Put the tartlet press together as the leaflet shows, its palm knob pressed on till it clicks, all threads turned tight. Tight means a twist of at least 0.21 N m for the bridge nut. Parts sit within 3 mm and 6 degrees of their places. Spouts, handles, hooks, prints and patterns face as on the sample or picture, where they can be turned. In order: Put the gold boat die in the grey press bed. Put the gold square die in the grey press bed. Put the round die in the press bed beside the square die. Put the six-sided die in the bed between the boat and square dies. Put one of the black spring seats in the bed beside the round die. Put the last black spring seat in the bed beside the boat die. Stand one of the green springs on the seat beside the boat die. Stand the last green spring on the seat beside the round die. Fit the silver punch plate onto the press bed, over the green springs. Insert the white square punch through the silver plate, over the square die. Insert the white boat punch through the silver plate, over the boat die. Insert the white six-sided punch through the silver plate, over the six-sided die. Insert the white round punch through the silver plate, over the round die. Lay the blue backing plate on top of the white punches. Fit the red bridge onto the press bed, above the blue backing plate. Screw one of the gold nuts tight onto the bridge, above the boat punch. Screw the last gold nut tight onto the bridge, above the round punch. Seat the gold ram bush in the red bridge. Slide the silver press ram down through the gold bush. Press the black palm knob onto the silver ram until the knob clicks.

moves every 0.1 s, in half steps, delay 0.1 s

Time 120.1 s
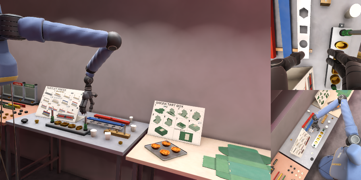C510 R411622647500600498462498408067t500455677i515544678m485543678e460478572

R598522507504502498500e506498474
R597524508
R588528505503500499500
R574532504
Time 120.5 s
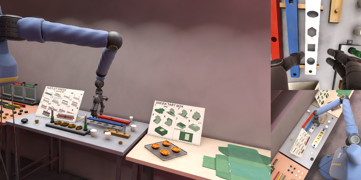C510 R434628649500600500461500408067t500455677i515544678m485543678e461478565

R544534500
R513532501
R498518499
R494502499
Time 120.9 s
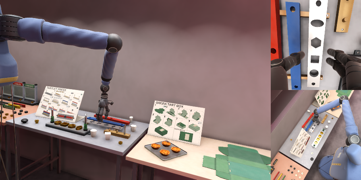C510 R442636649500600500462500408067t500455677i515544678m485543678e461482565

hold
hold
hold
hold
R497496501
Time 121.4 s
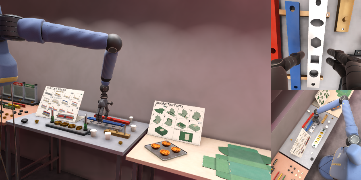C510 R442636649500600500461500408067t500455677i515544678m485543678e461482565

hold
hold
hold
R497512501
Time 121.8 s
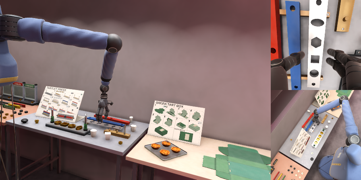C510 R442636649500600500462500408067t500455677i515544678m485543678e461482565

R496530502
R496538502
R499536502e494532510
R497528498e495532504
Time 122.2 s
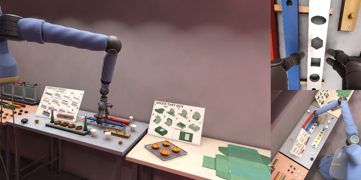C510 R442643650500600500462500408067t500455677i515544678m485543678e460485569

R498520496
hold
R498498499
hold
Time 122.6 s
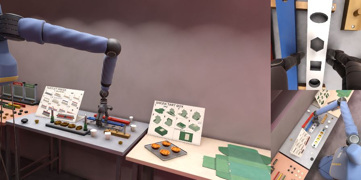C510 R442647650500600500462500408067t500455677i515544678m485543678e460489569

hold
Rt500505500i500495500m500495500
hold
Rt500505500i500495500m500495500
Rt500505500i500495500m500495500
